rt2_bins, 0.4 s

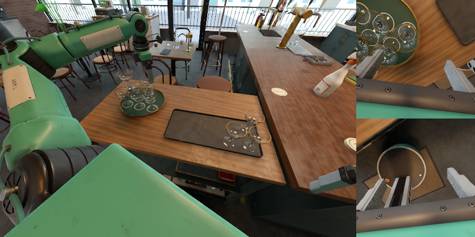R 350 -223 281, 0 -1 -100, 0 -100 1, 110. L 543 489 262, 1 0 -100, -52 -86 0, 110. Base. Camera 143 51 564, 57 36 -74, 53 -85 0

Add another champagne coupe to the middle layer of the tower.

0 128 128 128 128 128 128 0 132 51 115 129 128 126 0 128 128 128
